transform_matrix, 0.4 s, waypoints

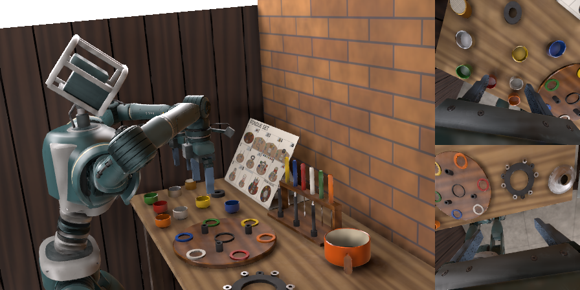R 295 -294 319, 0 0 -100, 0 -100 0, 110. L 404 309 186, 0 0 -100, 32 -95 0, 76. Base. Camera -104 -1618 803, 31 91 -27, 94 -34 -8
right matrix: 1.000 -0.001 0.001 0.295 -0.001 -1.000 0.001 -0.294 0.001 -0.001 -1.000 0.319; gripper: 0.110
left matrix: 0.949 0.315 -0.004 0.404 0.315 -0.949 -0.002 0.309 -0.004 0.000 -1.000 0.186; gripper: 0.076
base: 0.000 0.000 0.000

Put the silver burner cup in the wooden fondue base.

right matrix: 1.000 -0.001 0.001 0.295 -0.001 -1.000 0.000 -0.294 0.001 0.000 -1.000 0.319
left matrix: 0.879 0.477 0.002 0.399 0.477 -0.879 0.002 0.454 0.003 -0.001 -1.000 0.112
